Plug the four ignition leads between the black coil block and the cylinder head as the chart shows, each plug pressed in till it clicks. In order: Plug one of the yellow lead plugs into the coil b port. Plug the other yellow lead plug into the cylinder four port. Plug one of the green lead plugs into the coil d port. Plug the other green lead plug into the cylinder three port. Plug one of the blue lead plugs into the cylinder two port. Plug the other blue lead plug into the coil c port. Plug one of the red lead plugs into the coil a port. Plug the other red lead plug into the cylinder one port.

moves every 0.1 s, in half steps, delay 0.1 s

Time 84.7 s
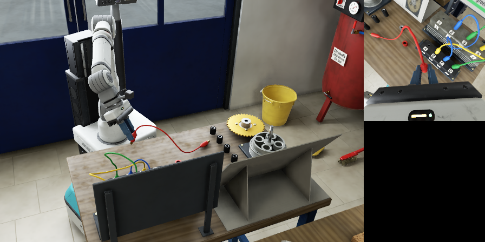C536 R463722527548582470461490409015e423660636

R565526454495532481500
R565532448495534481500
R565542443495532479500
R559548446495528479500
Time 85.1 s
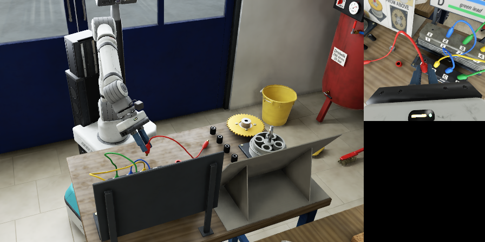C536 R477728517550574455438494421015e424660631

R542544458496520481500
R523530474496510488500
R507514488498504495500
hold
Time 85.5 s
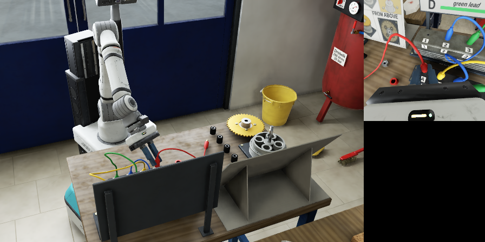C536 R485736509552567447429500430015e427661622

hold
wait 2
R502504501
R504510501
R502512501
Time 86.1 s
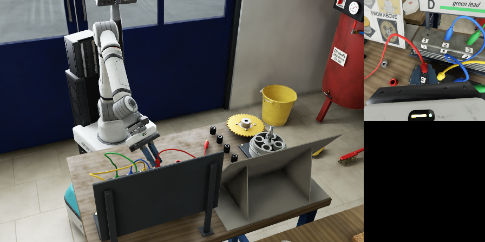C536 R485736509552567447429500430015e427661621

R500512500
R500516500
R500518500502500501500
R500520500
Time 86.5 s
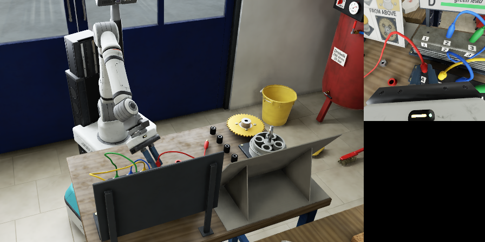C536 R485739509552567447429500430015e427661620

R503522499
R503526499
R503524499
R503528497
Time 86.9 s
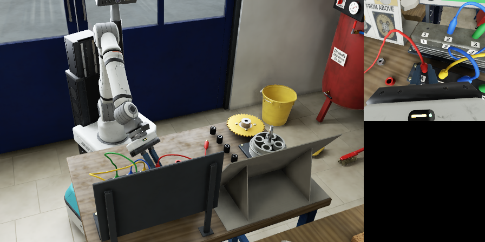C536 R485742509552567447429500430015e428661619

R503528497505500504500
hold
R503522497506500507500
R505522498510500508500
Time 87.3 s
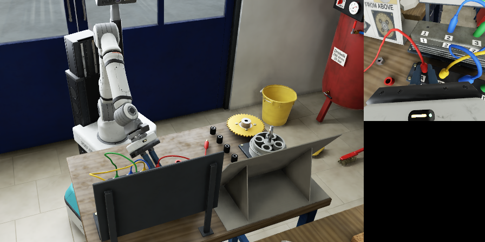C536 R485743509552567447429500430015e428661618

R505522498510500508500
R503514497505498504500
R503508499502498501500
R503502499500500500500
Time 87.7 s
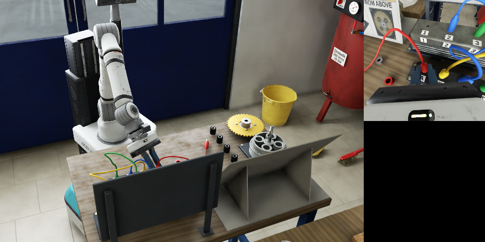C536 R485743509550570449428500430015e428661618

R502498501498500499500
R502496501
hold
hold
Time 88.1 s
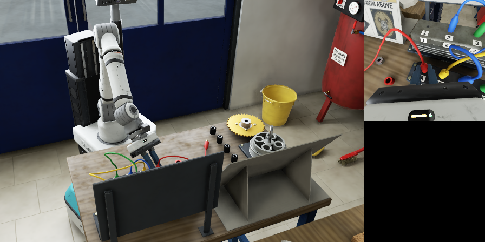C536 R485743509551569448429500430015e428661618

R500500500
hold
hold
hold
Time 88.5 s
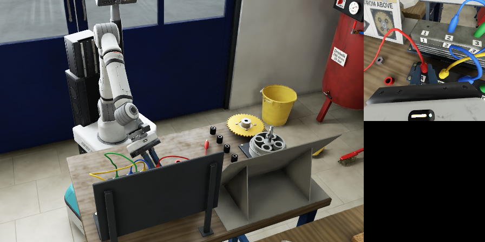C536 R485743509551569448429500430015e428661618

R500500500500500500516
hold
hold
hold
hold
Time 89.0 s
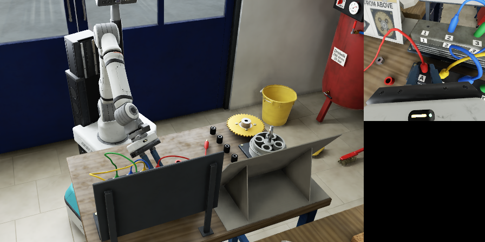C536 R485743509551569448429500430031e428661618

hold
R496496505
R489490513
R477484526504500501500
R469480542508502507500
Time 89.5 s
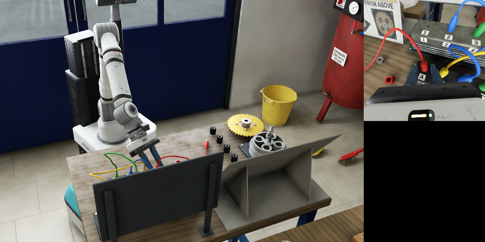C536 R484742510551569448429500430031e428661620

R469476552514506514500
R479476560521510519500
R495478562526512523500
R514482563527514523500
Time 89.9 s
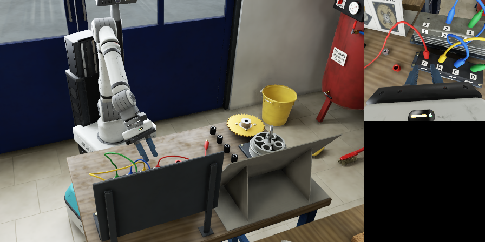C536 R478738521543578454426501433031e424660630

R533484560528516522500
R546490552528516522500
R553494546528516522500
R558496544529516520500
